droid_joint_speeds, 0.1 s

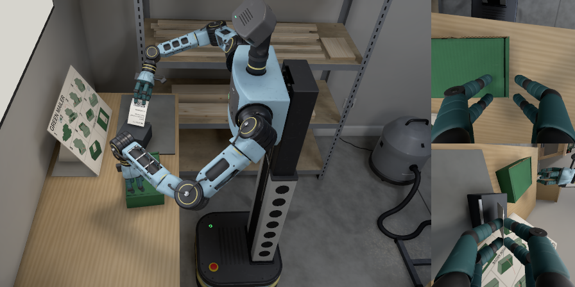R joints 25 74 -42 92 128 -56 -82, 475 -290 174, 24 74 -62, 20 59 78, 0, tips 19 -6 130, 19 7 131, -19 7 131, -19 -6 130. L joints 48 28 -56 88 59 -103 -37, 466 136 125, -14 -1 -99, -9 100 0, 35, tips 18 26 131, 19 -25 131, -19 -25 131, -19 25 131. Torso joints 787. Base. Camera 320 1122 1324, -10 -70 -70, -100 7 6

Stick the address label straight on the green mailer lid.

[-0.06, 0.32, -0.13, 0.92, -0.53, 0.90, 1.22, 0.99, 0.000, 0.000, 0.000, 0.000, 0.000, 0.000, 0.000, 0.000, 0.000, 0.000, 0.000, 0.000, 0.00, 0.00, 0.00, 0.01, 0.00, 0.00, 0.00, 0.68, 0.000, 0.000, 0.000, 0.000, 0.000, 0.000, 0.000, 0.000, 0.000, 0.000, 0.000, 0.000, 0.000, 0.000, 0.000, 0.00]
